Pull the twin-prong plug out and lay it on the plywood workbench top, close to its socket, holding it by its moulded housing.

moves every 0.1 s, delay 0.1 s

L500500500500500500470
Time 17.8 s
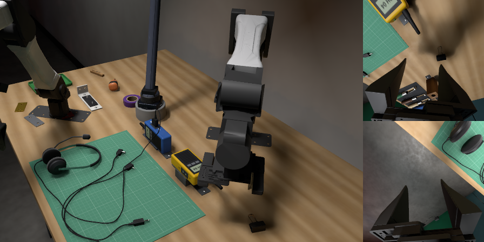C533 R383637429501600504598500479075 L528639400500600503598500480075

L495499511497503502500
L486497528492508506500
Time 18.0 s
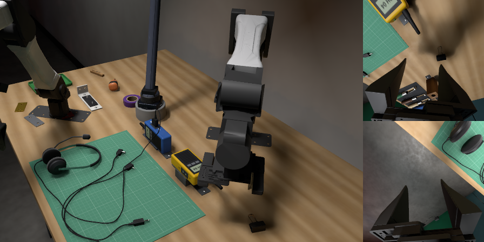C533 R383637429501600504598500479075 L528639400500600503598501479064

L479494544487512509500
L475492549485514510500
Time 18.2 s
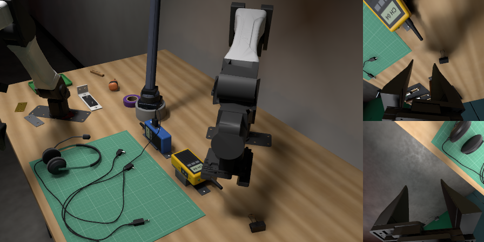C533 R383637429501600504598500479075 L525639406496600498596503473045

L475494551485514510500
L477497552487513510500
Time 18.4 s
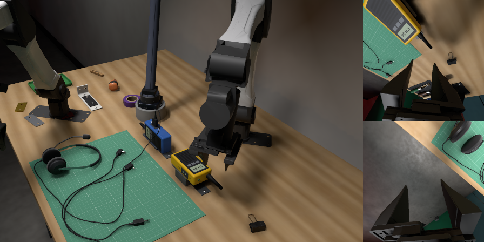C533 R383637429501600504598500479075 L519637417486598485592507461045

L477499554487513510500
L477497554487513509500
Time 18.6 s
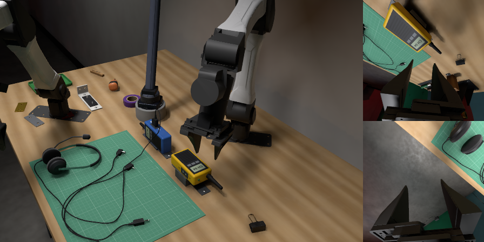C533 R383638429501600504598500479075 L514637427478595477588509453045

L477496554486513509500
L478497554487513509500
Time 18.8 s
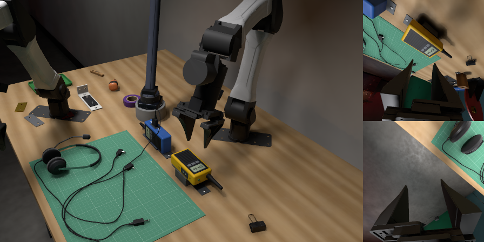C533 R383637429501600504598500479075 L509636436470591471582509444045

L477498555487513509500
L476499554486512509500
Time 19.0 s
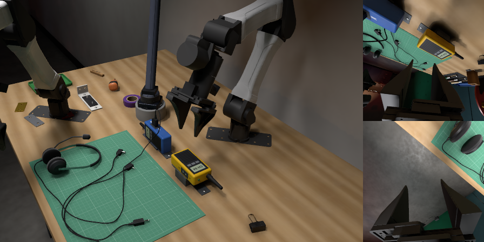C533 R383637429501600504598500479075 L505635444463587467577510437045

L475501552486512509500
L475504550486512509500
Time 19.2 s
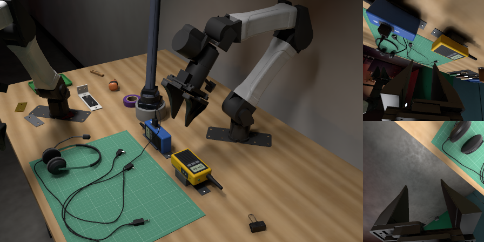C533 R383637429501600504598500479075 L500634455454581463570508429045

L475508548486511509500
L475510548486511509500
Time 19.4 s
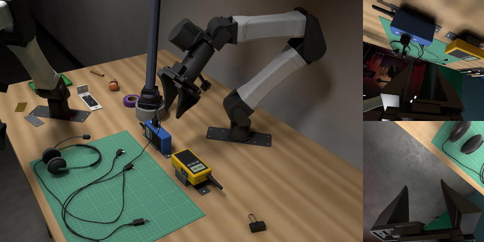C533 R383637429501600504598500479075 L494635464446574461563505423045

L482509538489508507500
L491505521493505504500
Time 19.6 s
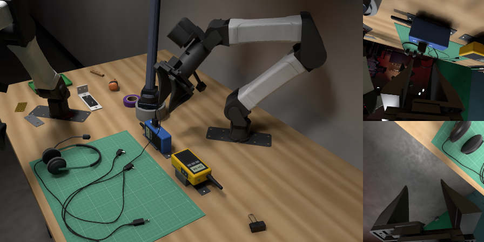C533 R383637429501600504598500479075 L489637473438567459557502418045

hold
hold
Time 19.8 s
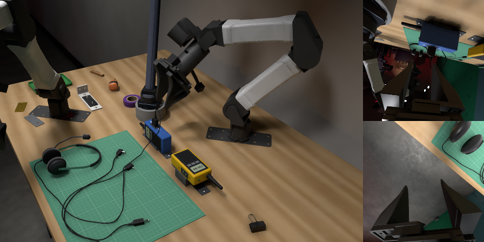C533 R383637429501600504598500479075 L488637476435564458555501416045

L499506498500499498500
L494516486500499497500
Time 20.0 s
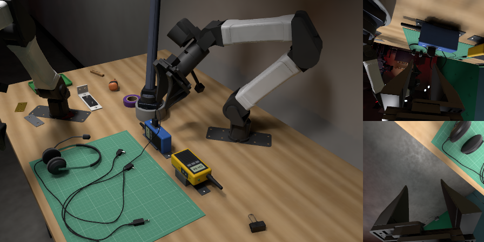C533 R383637429501600504598500479075 L488637476436564458555500416045

L489526475500499495500
L487527474
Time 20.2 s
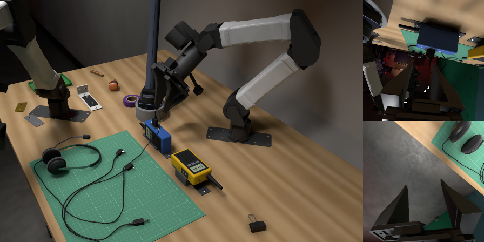C533 R383637429501600504598500479075 L487641473437566458555499417045

L488519484
L491511492
